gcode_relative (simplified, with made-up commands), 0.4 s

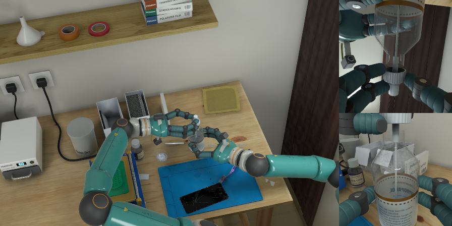R 515 297 107, 49 85 -17, 87 -50 1, 47, tips 0 -31 145, 12 33 146, -12 33 146. L 521 313 195, 38 -91 -14, 92 39 -4, 18, tips 0 18 145, 12 -20 146, -12 -13 146. Camera -478 150 1315, 67 16 -73, 16 -98 -7

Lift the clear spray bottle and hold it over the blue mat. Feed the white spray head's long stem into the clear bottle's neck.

T1 G91 G1 X0.0 Y0.0 Z0.0 A0.0 B0.0 C0.0 S32.6
T2 G91 G1 X-0.2 Y0.0 Z-2.3 A0.0 B0.0 C0.0 S3.3
